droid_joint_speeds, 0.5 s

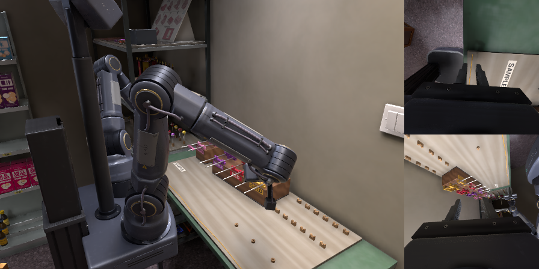R joints 31 1 -11 108 37 76 -120, 368 -317 1082, 37 70 -62, -89 46 -1, 50. L joints 56 17 25 130 -50 32 -83, 281 364 855, 0 0 -100, 100 -3 0, 20. Torso joints 517. Base. Camera -138 -882 1522, 45 81 -37, 87 -50 -2

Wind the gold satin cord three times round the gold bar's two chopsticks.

[0.00, 0.00, 0.00, 0.00, 0.00, 0.00, 0.00, 0.55, -0.08, 0.18, -0.16, -0.01, -0.28, -0.12, 0.23, 0.82, 0.000, 0.000, 0.000, 0.000]
